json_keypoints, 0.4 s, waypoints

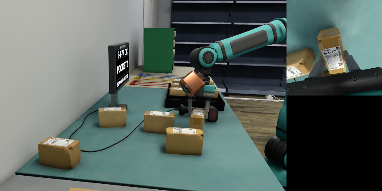R 395 418 898, -5 20 -98, -97 -24 0, 51. Camera 143 1335 1219, 46 -85 -26, -88 -48 2
{"arm": {"points": [401.5, 393.5, 1015.0, 430.1, 426.0, 897.6, 360.9, 409.0, 897.6]}}

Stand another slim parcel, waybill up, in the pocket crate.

{"arm": {"points": [429.8, 336.9, 1084.9, 463.8, 360.9, 967.4, 396.4, 362.5, 967.6]}}
